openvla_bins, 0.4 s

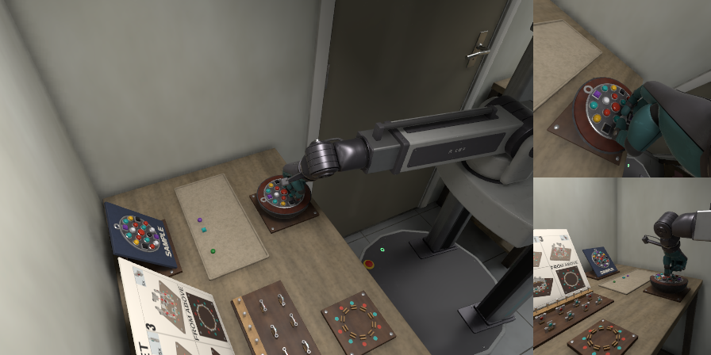R 75 45 1035, 2 75 66, -37 -61 70, 0, tips 18 37 104, 19 58 103, 7 33 76, -8 29 68, -17 31 61. Base. Camera 828, 0 -72 -69

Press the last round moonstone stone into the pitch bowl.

71 150 108 132 128 129 0 128 128 128 128 128 128 128 128 128 128 128 128 128 128 128 128 128 128
